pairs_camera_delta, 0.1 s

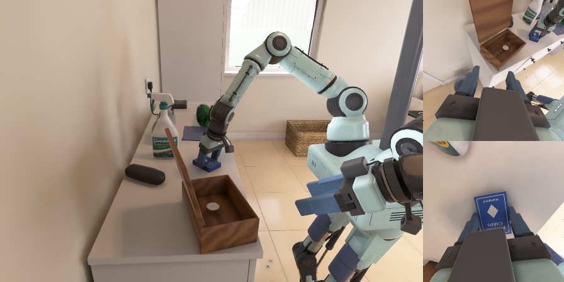R -16 79 1026, -24 78 57, 70 -27 66, 66. L 187 107 501, -69 33 65, 57 -32 76, 61. Camera 503, 2 -92 -40

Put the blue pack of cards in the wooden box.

R: position x=+2 y=-31 z=-24 rotation rx=+0.0 ry=-1.4 rz=-0.6 grip=-3 | L: position x=+0 y=+0 z=+0
